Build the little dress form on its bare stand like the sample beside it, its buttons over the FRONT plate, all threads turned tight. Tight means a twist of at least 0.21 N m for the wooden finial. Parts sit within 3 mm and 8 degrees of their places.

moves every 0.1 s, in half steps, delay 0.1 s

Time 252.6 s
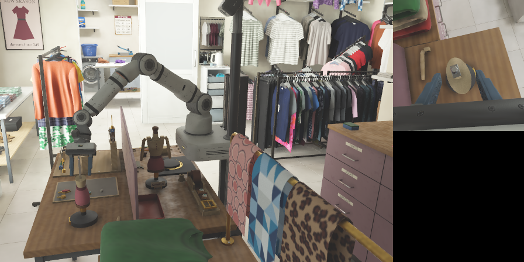C517 R385642572505586450401499488058e442537652

R523432602506470500518
R532448616507462498500
R538458622506458497500
R542464626504458496500
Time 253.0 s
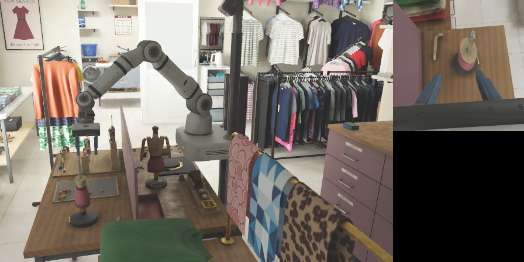C517 R389628593515588455405499467065e446525665

R544468627504458493500
R545472625502458491500
R545474625501460493500
R547474627498462493500
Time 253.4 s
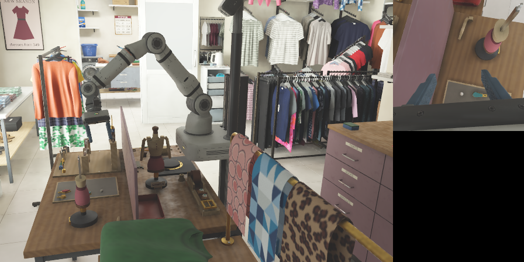C517 R398622619531587462419503442076e450518677

R547476627497462492500
R547478627495464490500
R545482625494466492500
R548484625493468490500
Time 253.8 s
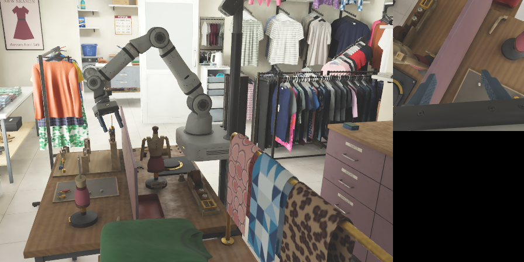C517 R407617645544584469436505423076e454512688

R549488627493470490500
R547496627493472490500
R547502627494474492500
R547512627495478490500
